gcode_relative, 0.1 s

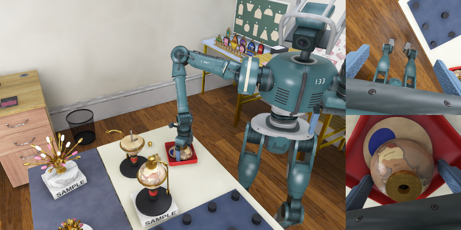R 176 -472 803, 0 0 -100, -98 21 0, 110. L 479 44 1256, 0 0 -100, 0 -100 0, 110. Base. Camera 1189 -229 1723, -80 -24 -55, -28 96 -1

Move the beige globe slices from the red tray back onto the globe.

T1 G91 G1 X0.0 Y0.0 Z-0.5 A0.0 B0.0 C0.0 S104.0
